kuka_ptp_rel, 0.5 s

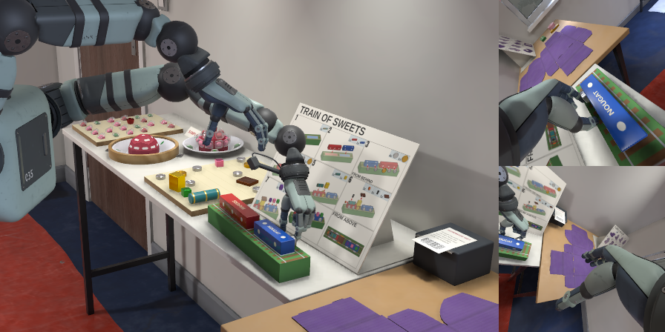R joints 152 11 49 88 55 -26 -14, 551 -89 328, 0 0 -100, 100 0 0, 81, tips 13 -10 103, 18 89 104, 3 90 105, -11 90 102. L joints 107 11 30 51 1 -49 -54, 639 108 67, -21 -3 -98, -59 80 10, 22, tips 12 -16 105, 12 -63 105, 6 -37 62, -8 -34 55. Torso joints 624. Base. Camera 729 -1238 685, -12 94 -33, 99 13 1

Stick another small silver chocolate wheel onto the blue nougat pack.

R: PTP_REL {A1 -0.01, A2 -0.06, A3 0.02, A4 -0.02, A5 0.01, A6 0.00, A7 0.03}
L: PTP_REL {A1 3.47, A2 4.39, A3 -3.16, A4 3.03, A5 -1.66, A6 -1.54, A7 -3.10}
L: GRIP(24.2)
L: SET_thumb({thumb_x -0.1, thumb_y 1.8, thumb_z 0.0})
L: SET_index({index_x -1.2, index_y -2.4, index_z 0.0})
